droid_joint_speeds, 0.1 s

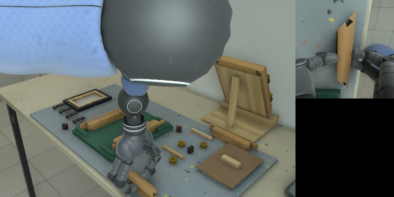R joints 101 64 -125 121 -66 -9 -35, 574 -413 22, 0 -1 -100, -100 2 0, 28, tips 0 -27 158, 15 24 159, -15 24 159. Torso joints 725. Base. Camera 154 -921 614, 61 66 -44, 73 -68 -1

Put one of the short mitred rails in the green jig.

[0.06, 0.01, 0.04, 0.04, -0.08, 0.05, 0.04, 0.92, 0.000, 0.017, 0.003, 0.000, 0.000, 0.000, 0.000, -0.010, -0.004, 0.001, 0.000, 0.000, 0.00]
